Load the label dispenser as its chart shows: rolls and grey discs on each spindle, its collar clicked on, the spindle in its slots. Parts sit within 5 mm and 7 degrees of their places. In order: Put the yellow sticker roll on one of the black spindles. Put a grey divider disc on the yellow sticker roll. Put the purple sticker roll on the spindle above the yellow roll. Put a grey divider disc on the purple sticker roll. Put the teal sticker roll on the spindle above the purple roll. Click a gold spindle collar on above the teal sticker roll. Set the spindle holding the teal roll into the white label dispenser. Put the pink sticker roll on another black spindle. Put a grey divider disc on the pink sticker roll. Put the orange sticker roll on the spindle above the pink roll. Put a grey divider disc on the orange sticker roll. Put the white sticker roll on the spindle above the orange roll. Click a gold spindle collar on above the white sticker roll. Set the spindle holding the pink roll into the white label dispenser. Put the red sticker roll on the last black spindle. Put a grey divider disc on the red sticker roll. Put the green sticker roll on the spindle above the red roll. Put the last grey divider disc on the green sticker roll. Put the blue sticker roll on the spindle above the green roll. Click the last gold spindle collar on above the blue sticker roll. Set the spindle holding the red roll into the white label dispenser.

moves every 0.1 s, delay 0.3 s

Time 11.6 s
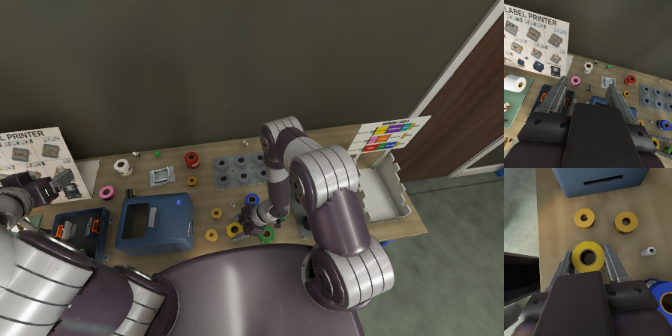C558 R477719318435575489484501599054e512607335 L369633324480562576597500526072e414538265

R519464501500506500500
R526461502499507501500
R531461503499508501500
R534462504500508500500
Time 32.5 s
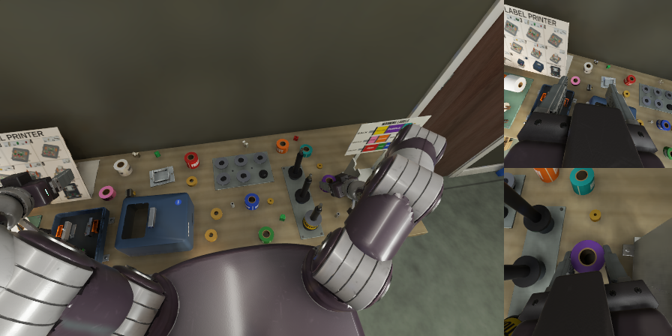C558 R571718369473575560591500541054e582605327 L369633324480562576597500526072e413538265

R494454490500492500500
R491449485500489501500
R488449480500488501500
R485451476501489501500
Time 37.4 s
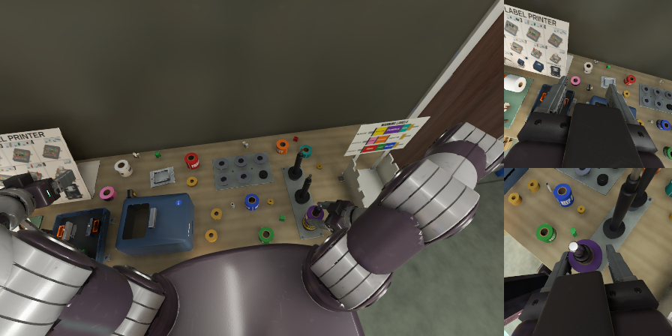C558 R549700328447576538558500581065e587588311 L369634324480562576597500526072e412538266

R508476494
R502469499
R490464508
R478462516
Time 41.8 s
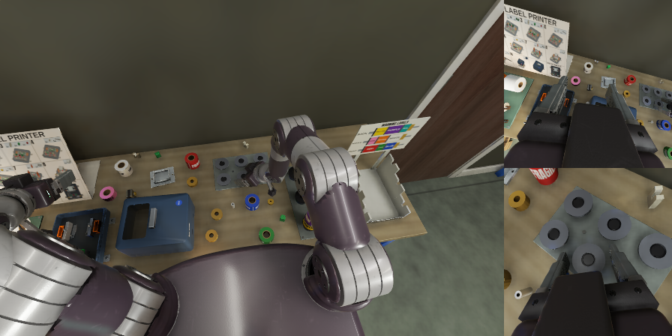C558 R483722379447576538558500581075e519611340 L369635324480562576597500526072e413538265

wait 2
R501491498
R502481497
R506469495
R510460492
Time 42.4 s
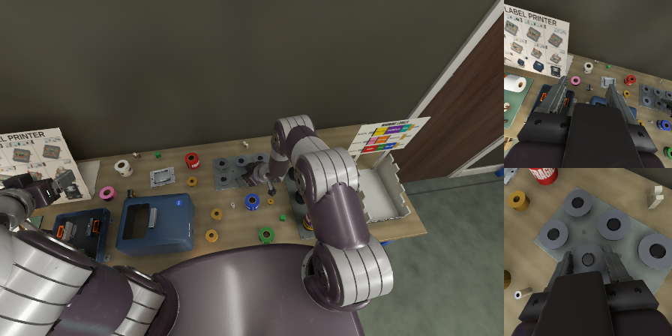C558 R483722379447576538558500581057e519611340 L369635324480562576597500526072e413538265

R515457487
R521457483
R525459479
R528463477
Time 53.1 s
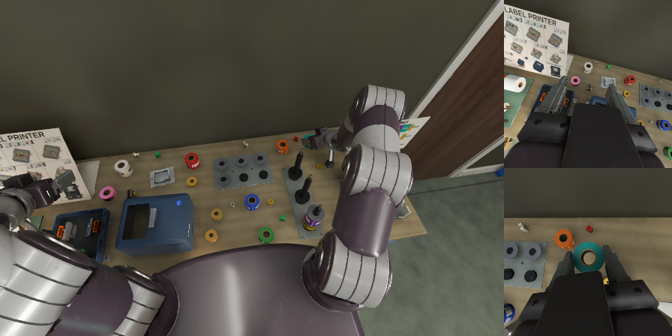C558 R553692405476576561592499538053e558587338 L369635324480562576597500526072e412538265

R496462460499486501500
R496466456499486500500
R495471453500485500500
R495477450500485501500
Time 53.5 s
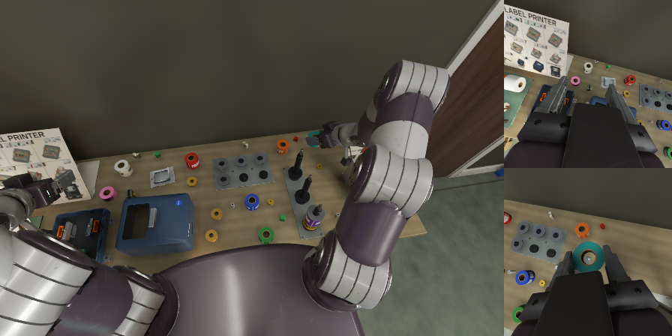C558 R551673391464575555583499556053e561568328 L369635324480562576597500526072e412538265

R496483447499486501500
R496492445499486501500
R495500444499486501500
R496508445500486501500
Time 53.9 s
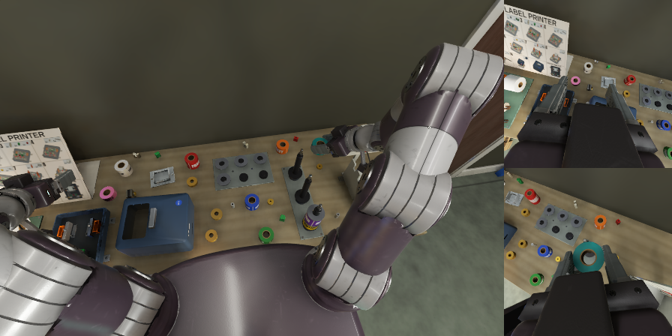C558 R550661374455575548571499570053e563555316 L369635324480562576597500526072e412538266

R497515447500486500500
R497520451499486500500
R497522457499488500500
R497518468500491500500
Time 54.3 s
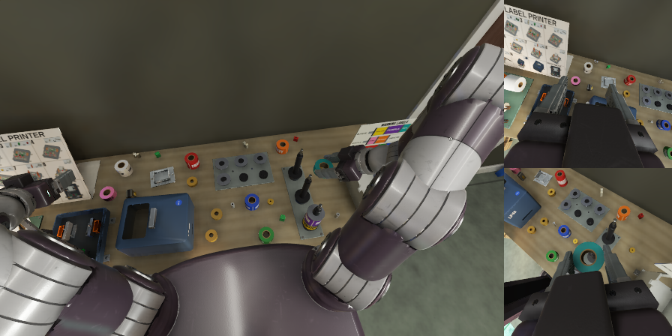C558 R549660348445575536554499584053e567551308 L369635324480562576597500526072e412538266

R498512479499493500500
R499506489
R500502496
hold
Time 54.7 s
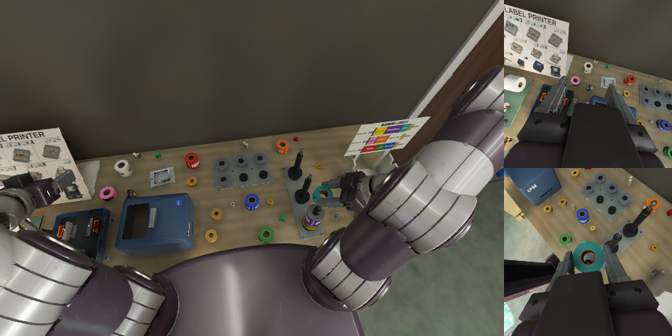C558 R547668330439575526538499592053e575556306 L369634324480562576597500526072e412538266

hold
R501509500502500502500
R503518501504500505500
R503521501504500507500
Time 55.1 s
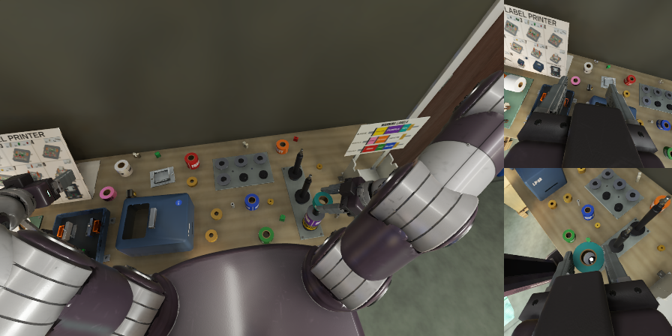C558 R547670327439576523535500594053e576558306 L369635324480562576597500526072e412538266

R503519500503500507500
R502515499502501504500
R501511498
R501507499
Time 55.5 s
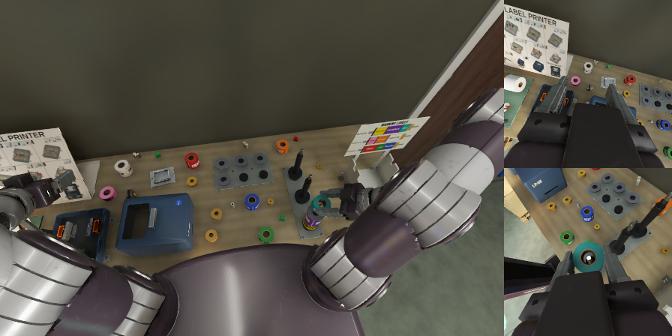C558 R548678327432569526535499594053e583567308 L369634324480562576597500526072e412538266

R500504500
R498503500
R497503501500500499500
R498505500498500496500
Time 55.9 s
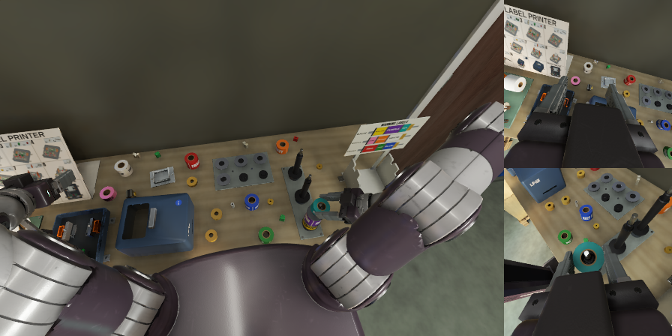C558 R549682327431567527536499593053e588574309 L369634324480562576597500526072e412538266

R499506499497500492500
R499503499498500494500
hold
hold
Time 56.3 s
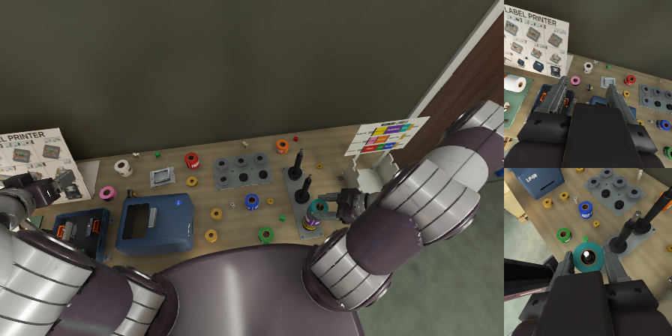C558 R548685328434571526536499593053e586575311 L369634324480562576597500526072e412538266

hold
R501504500500500499500
R500509500499500497500
R500510500
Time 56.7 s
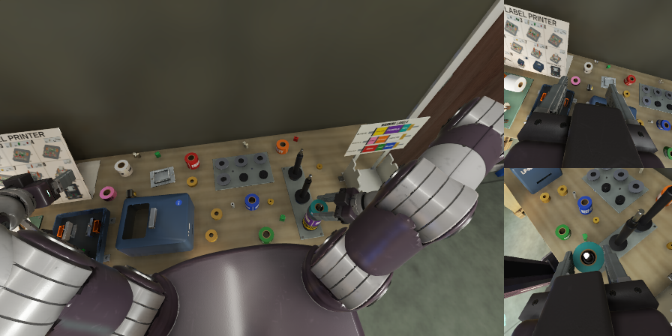C558 R548685327437573525536499593053e584574312 L369634324480562576597500526072e412538266

R500508500499500499511
R501505500
hold
hold
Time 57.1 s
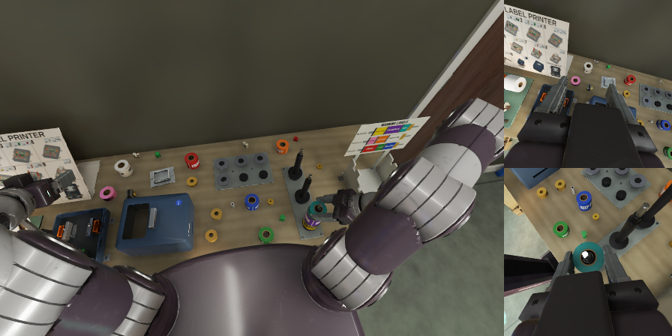C558 R548689328439575524535499594053e584576313 L369635324480562576597500526072e412538266

hold
R499499499
hold
hold
hold
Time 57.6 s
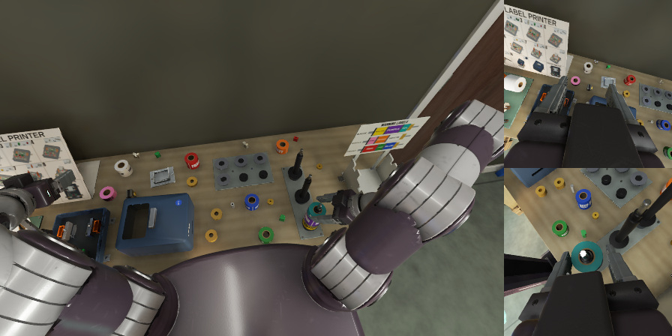C558 R548690328439575524535499594064e584577313 L369634324480562576597500526072e412538266

R506492497
R511484494500500500494
R508475494
R500468495
R486462497
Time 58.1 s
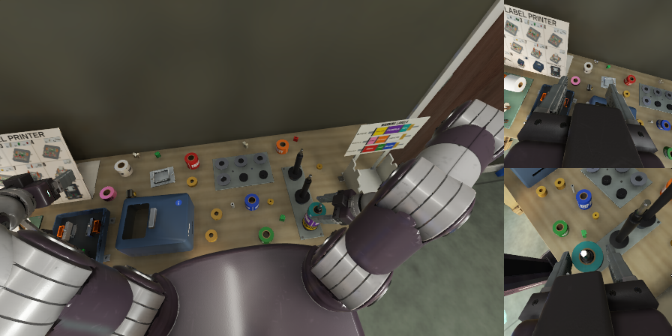C558 R548690327439575524535500594064e585576312 L369634324480562576597500526072e412538266

R472459499
R462462502
R456467503
R451476503
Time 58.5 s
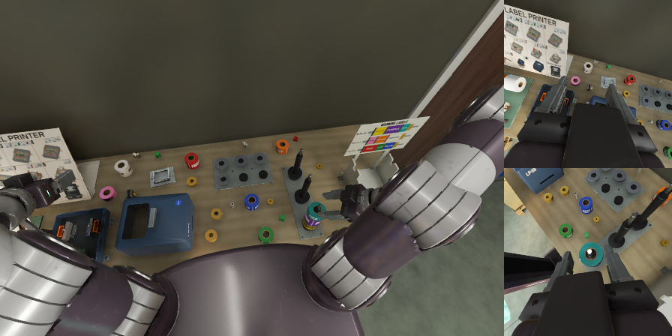C558 R550678326439576524536499593058e580562307 L369634324479561576597500526072e412538266

R449484503e452487494 Le500500501
R448493504e454495498
R447502505e458503505 Le500501499
R449511505
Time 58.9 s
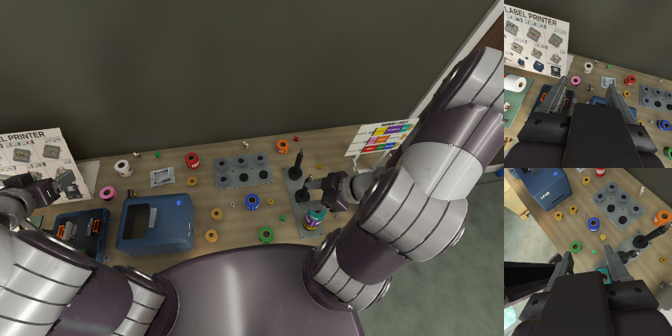C558 R531661327440576524536499593058e561549305 L369635324479562576597500526072e412538266

R451519505500500500500
R454525505
R457530504
R460534504
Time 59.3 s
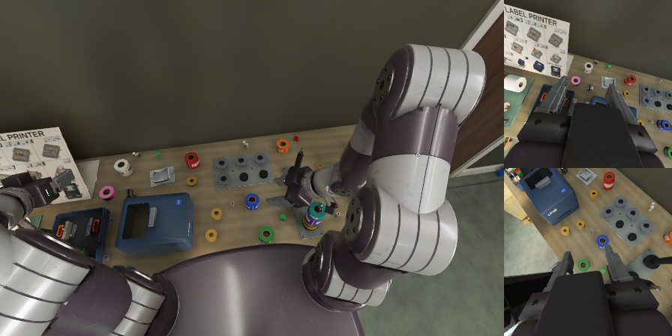C558 R507661329439576524535499593058e542549306 L369634324479562576597500526072e413538266

R463537504
R466540503
R468542503
R471542503
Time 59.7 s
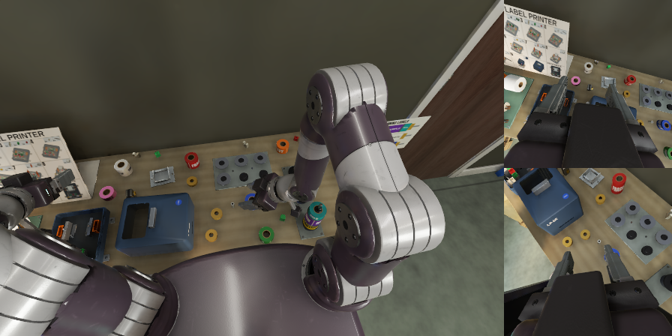C558 R487674331439576523535500594058e524561314 L369634324479562576597500526072e413538266

R476540503
R483531502
R490520500
R496510499
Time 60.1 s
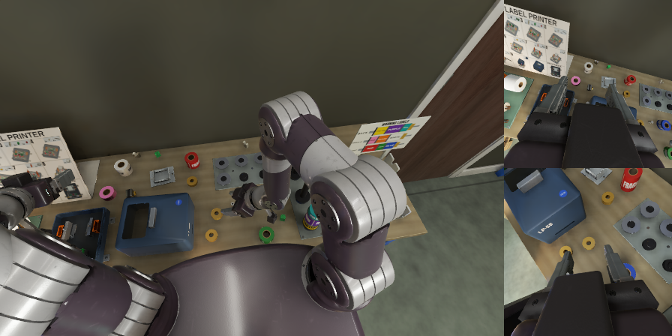C558 R472692333439575523535500594058e509579319 L369634324480562576597500526072e413538266

R500503499
hold
hold
R497508501
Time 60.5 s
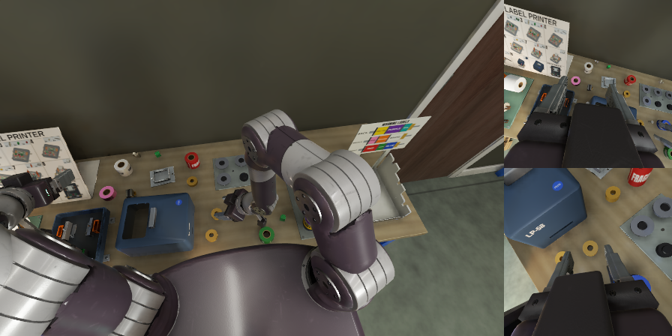C558 R467702334439575523535500594058e503589320 L369634324480562576597500526072e413538266

R494518503
R490527504
R487532505
R488529505
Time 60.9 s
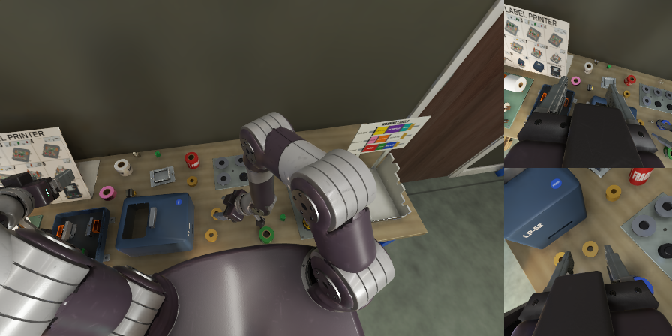C558 R465705334439575523535500594058e502591321 L369634324480562576597500526072e413538266

R491522504
R494516502
R496512501
R498506501
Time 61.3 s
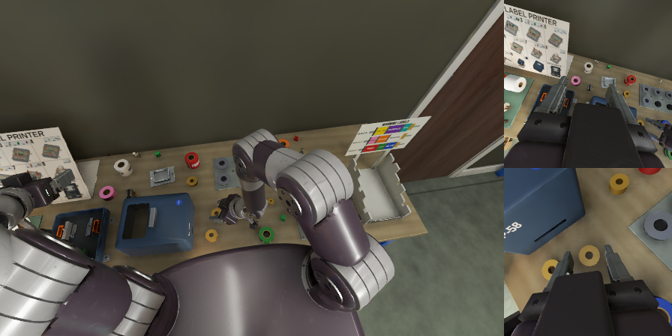C558 R460718337439575523535500594058e498604321 L369634324480562576597500526072e413538266

hold
hold
R501499499500500500471
hold
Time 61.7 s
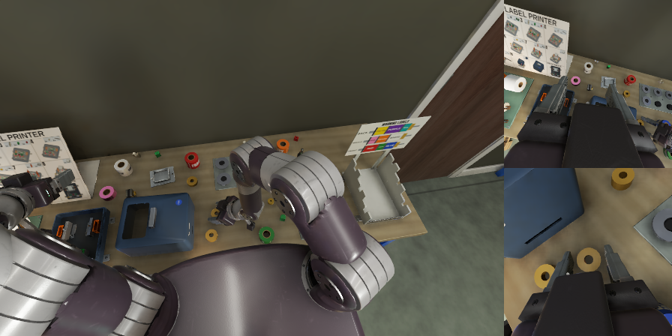C558 R458723337439575523535500594058e496610321 L369634324480562576597500526072e413538266

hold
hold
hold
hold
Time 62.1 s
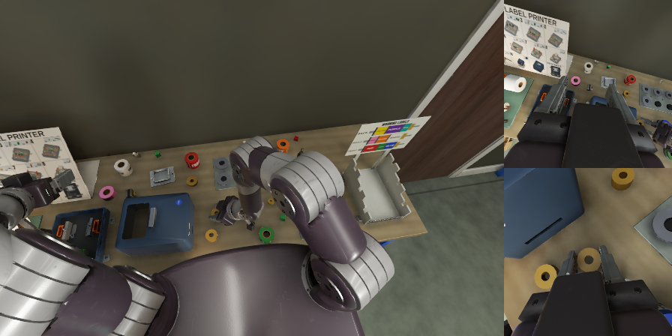C558 R458723337439575523535500594042e496610321 L369634324480562576597500526072e413538266

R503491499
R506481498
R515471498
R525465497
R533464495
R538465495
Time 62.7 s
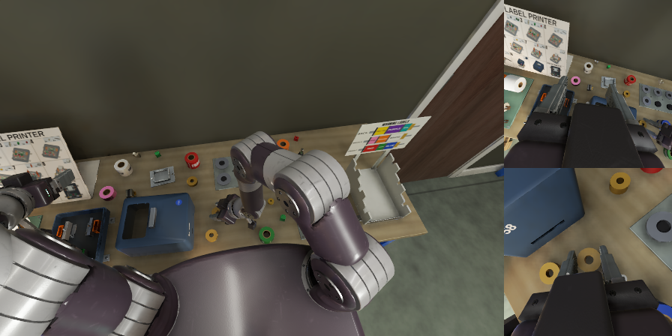C558 R460717337439576524536500593043e497606321 L369634324480562576597500526072e413538266

R540466494
R541467494
R542469494
R543470494
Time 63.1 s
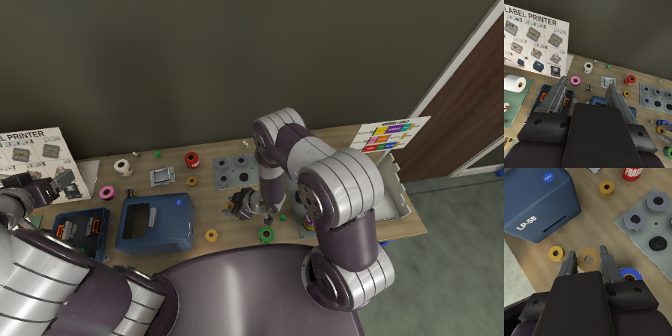C558 R474702336439576524536500593042e508590323 L369634324480562576597500526072e413538266

R544471494
R544472495
R544474495
R545475494
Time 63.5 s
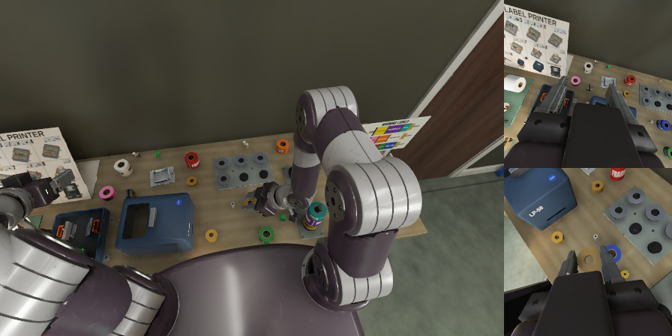C558 R493688333439576524536499593042e526577323 L369634324480562576597500526072e413538266

R546476494500500501500
R548479494
R549482494
R549486495
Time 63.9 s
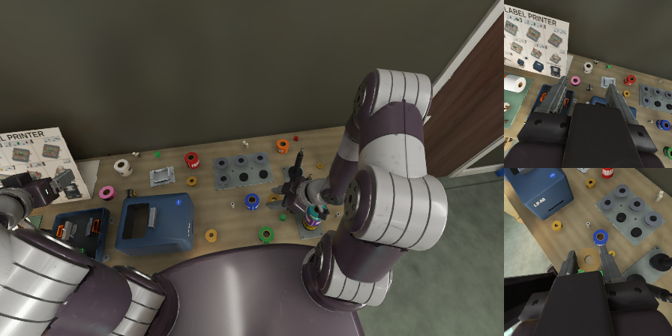C558 R513676331439575524536499593042e546565318 L369634324480562576597500526072e412538266

R548493495
R544500495
R534504496
R522504497
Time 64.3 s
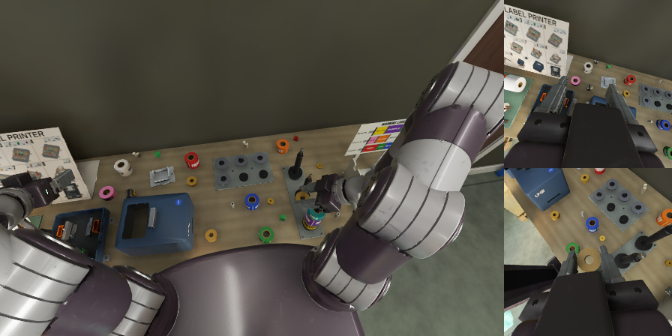C558 R534669329438575524536499593042e564557310 L369634324480562576597500526072e412538266

R511503498
hold
hold
hold
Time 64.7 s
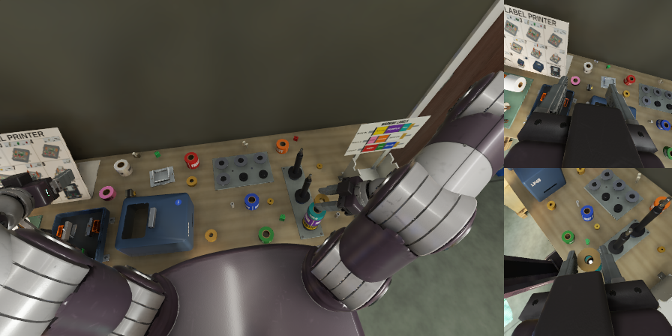C558 R546671328439575524536500593042e574558306 L369634324480562576597500526072e412538266

hold
hold
R500506500501500502500
R500512500501500504500
R501513500502500506500
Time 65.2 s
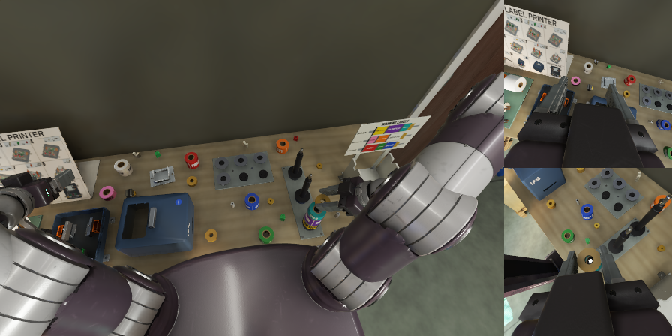C558 R547671328439575524536500593042e575559306 L369634324480562576597500526072e412538266

R502512500503500507500
R502510499
R502508499501500501500
R500506499
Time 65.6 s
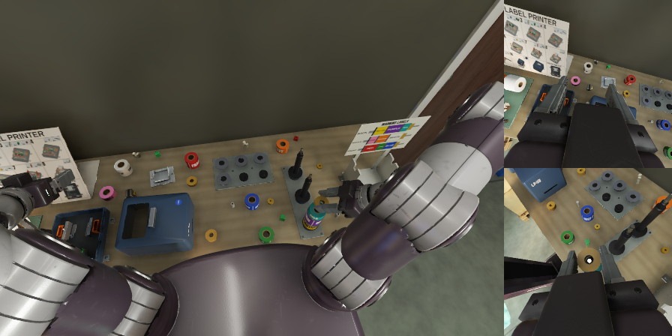C558 R547675328434571525535500594042e580565308 L369634324480562576597500526072e412538266

R499504499
R498503500
R497503500
R498504500498500496500
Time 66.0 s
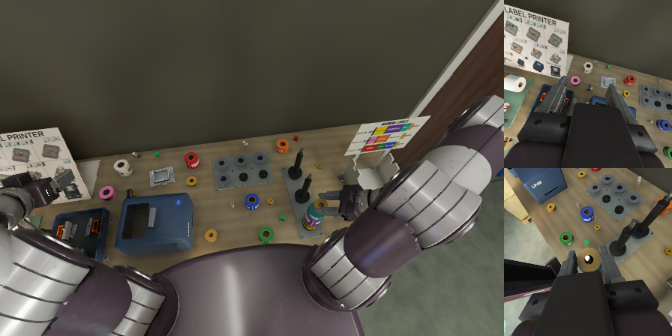C558 R547679328431568526535500594042e584571309 L369634324480562576597500526072e412538266

R500505500497500492500
R500503499498500494500
R500500499
hold
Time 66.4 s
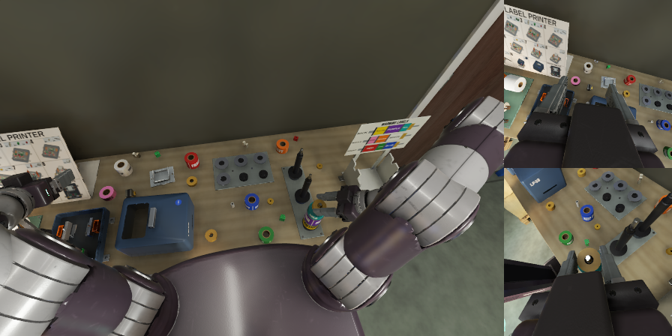C558 R547681328433570525535500594042e583571310 L369634324480562576597500526072e412538266

hold
R500502500500500499500
R500506499499500498500
R500508499
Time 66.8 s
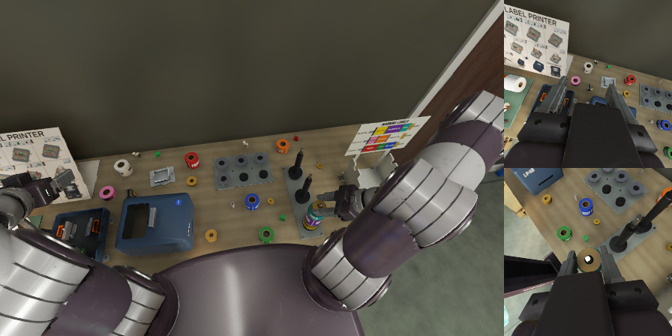C558 R547682328437574524535500594042e581570310 L369634324480562576597500526072e412538266

R500508500
R500511500
R500514501500500499500
R500513501
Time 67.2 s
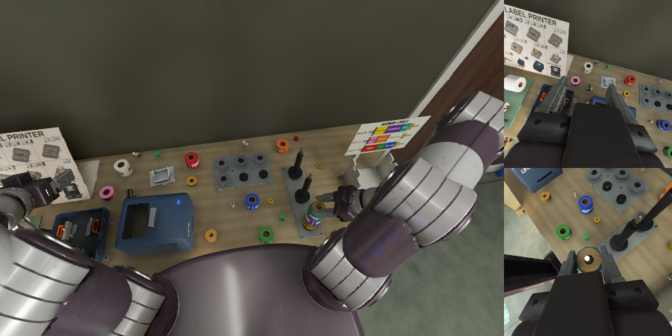C558 R547684328438575523535500594042e581571311 L369634324480562576597500526072e412538266

R500508501
R500502501
R500496500
R500493500
